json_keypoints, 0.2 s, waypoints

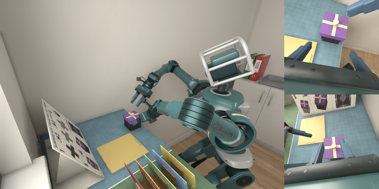R 492 -91 170, 53 53 -67, 71 -70 0, 45. L 436 3 109, 44 -51 -74, -75 -66 1, 110. Base. Camera 402 742 624, 5 -90 -42, -100 -7 3
{"right": {"points": [428.8, -154.2, 250.1, 468.8, -68.2, 169.7, 514.9, -114.0, 170.0]}, "left": {"points": [383.9, 63.7, 198.2, 387.3, -39.9, 109.6, 485.0, 45.3, 108.6]}, "base": [0.0, 0.0, 0.000]}

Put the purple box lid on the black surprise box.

{"done": true}
